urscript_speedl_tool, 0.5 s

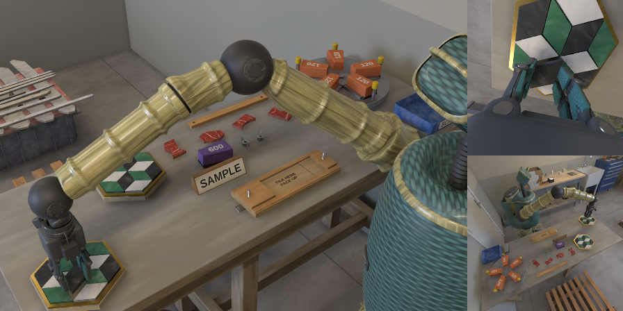R -366 971 807, 1 100 0, 80 0 60, 42. Base. Camera 1039, 0 62 79, 100 0 0

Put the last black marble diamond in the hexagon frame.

speedl(in_tool([0.000, -0.004, 0.033, 0.00, 0.00, 0.00]), a=5)
rq_move(171)
set_base([0.000, 0.000, 0.000])
